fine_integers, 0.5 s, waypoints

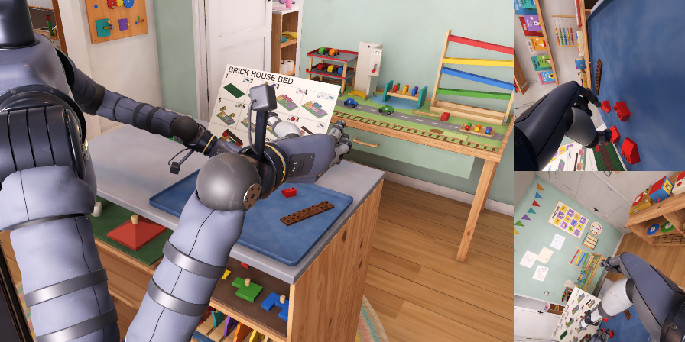R 443 -242 1174, 40 92 3, 90 -39 -19, 96, tips 15 -12 123, 21 106 124, 4 106 125, -13 107 122, -28 104 102. L 536 187 839, 75 16 -64, -21 98 0, 29, tips 15 -16 124, 15 -78 126, 6 -43 75, -10 -41 66, -22 -39 59. Base. Camera 123 -782 1421, 36 80 -47, 92 -40 2
44290,-24230,117410,-15271,-8034,-13830,9600,1495,-1205,12306,2111,10564,12424,395,10632,12533,-1254,10667,12163,-2813,10436,10223,53609,18678,83925,-2397,22595,1118,2939,1466,-1616,12430,1537,-7770,12554,625,-4342,7468,-1001,-4061,6569,-2165,-3896,5929,0,0,0

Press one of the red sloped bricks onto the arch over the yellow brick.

44289,-24213,117412,-15269,-8032,-13831,9600,1492,-1200,12307,2112,10562,12425,393,10631,12533,-1256,10666,12164,-2814,10435,10224,53516,18554,80863,-2396,22598,1117,2921,1432,-1601,12444,1537,-7814,12557,626,-4332,7410,-1003,-4075,6497,-2143,-3896,5929,4,-1,-2
